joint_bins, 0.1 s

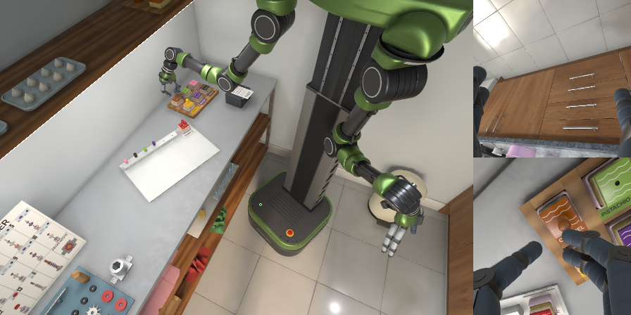R joints 74 26 72 33 -80 114, 283 -765 118, -6 -4 -100, -98 18 5, 20, tips 0 -19 146, 12 18 147, -12 18 147. L joints 61 -18 138 -39 -108 -76, 174 520 215, 21 37 -90, -97 16 -16, 126, tips 0 75 145, 12 -74 147, -12 -74 147. Torso joints 714. Base. Camera 773 397 1119, -37 -46 -81, -75 66 -3

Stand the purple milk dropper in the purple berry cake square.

119 124 134 125 131 137 42 128 128 128 128 128 128 128 128 128 128 128 128 128 128 128 255 128 128 128 128 128 128 128 128 128 128 128 128 128
